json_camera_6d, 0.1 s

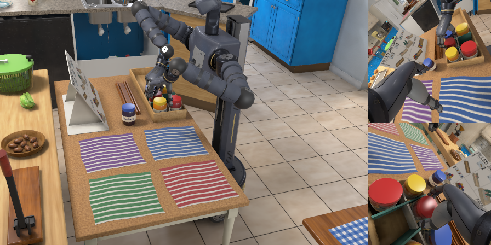R -147 -154 2031, -5 85 52, -59 39 -71, 72, tips 15 3 124, 24 90 126, 6 90 126, -10 39 62, -21 39 56. L -98 -108 1745, -5 85 52, 70 40 -59, 96, tips 15 12 123, 21 -106 124, 4 -106 125, -13 -107 122, -28 -104 102. Base. Camera 1035, 5 -85 -52
{"right": {"position": [-0.147, -0.154, 2.031], "rotation": [0.808, 0.340, -0.480, -0.586, 0.392, -0.709], "gripper": 0.072, "thumb": [0.015, 0.003, 0.124], "index": [0.024, 0.090, 0.126], "middle": [0.006, 0.090, 0.126], "ring": [-0.010, 0.039, 0.062], "little": [-0.021, 0.039, 0.056]}, "left": {"position": [-0.098, -0.108, 1.745], "rotation": [0.713, -0.332, 0.618, 0.699, 0.403, -0.590], "gripper": 0.096, "thumb": [0.015, 0.012, 0.123], "index": [0.021, -0.106, 0.124], "middle": [0.004, -0.106, 0.125], "ring": [-0.013, -0.107, 0.122], "little": [-0.028, -0.104, 0.102]}, "base": [0.000, 0.000, 0.000]}

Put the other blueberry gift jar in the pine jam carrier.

{"right": {"position": [-0.147, -0.154, 2.031], "rotation": [0.808, 0.340, -0.480, -0.586, 0.392, -0.709], "gripper": 0.072, "thumb": [0.015, 0.002, 0.124], "index": [0.024, 0.090, 0.126], "middle": [0.006, 0.091, 0.125], "ring": [-0.009, 0.039, 0.064], "little": [-0.021, 0.039, 0.058]}, "left": {"position": [-0.098, -0.108, 1.745], "rotation": [0.713, -0.332, 0.618, 0.699, 0.403, -0.590], "gripper": 0.096, "thumb": [0.015, 0.012, 0.123], "index": [0.021, -0.106, 0.124], "middle": [0.004, -0.106, 0.125], "ring": [-0.013, -0.107, 0.122], "little": [-0.028, -0.104, 0.102]}, "base": [0.000, 0.000, 0.000]}
